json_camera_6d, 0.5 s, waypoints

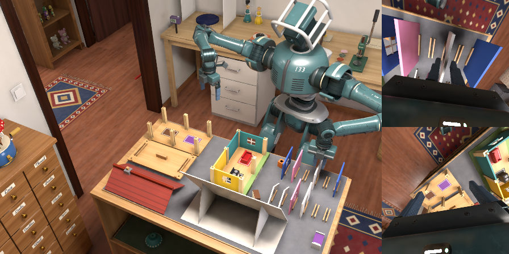R 95 -171 1922, 7 76 65, 58 49 -64, 110. L 578 171 1757, 7 76 65, 87 27 -41, 24. Base. Camera 1419, -6 -76 -65
{"right": {"position": [0.095, -0.171, 1.922], "rotation": [0.808, -0.423, 0.410, 0.585, 0.494, -0.644], "gripper": 0.110}, "left": {"position": [0.578, 0.171, 1.757], "rotation": [0.484, -0.596, 0.641, 0.873, 0.273, -0.405], "gripper": 0.024}, "base": [0.000, 0.000, 0.000]}

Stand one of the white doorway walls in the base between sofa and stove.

{"right": {"position": [0.095, -0.171, 1.922], "rotation": [0.808, -0.423, 0.410, 0.585, 0.494, -0.644], "gripper": 0.110}, "left": {"position": [0.579, 0.186, 1.769], "rotation": [0.484, -0.595, 0.642, 0.872, 0.273, -0.405], "gripper": 0.024}, "base": [0.000, 0.000, 0.000]}
